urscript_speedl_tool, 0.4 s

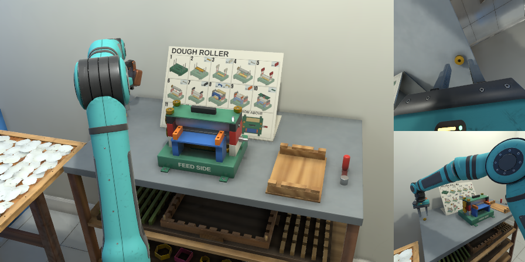R -328 686 1395, 0 100 0, -84 0 55, 41. Base. Camera 737, -3 50 86, 100 5 0

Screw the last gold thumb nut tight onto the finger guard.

speedl(in_tool([-0.001, 0.000, 0.038, 0.00, 0.00, 0.02]), a=5)
rq_move(159)
set_base([0.000, 0.000, 0.000])
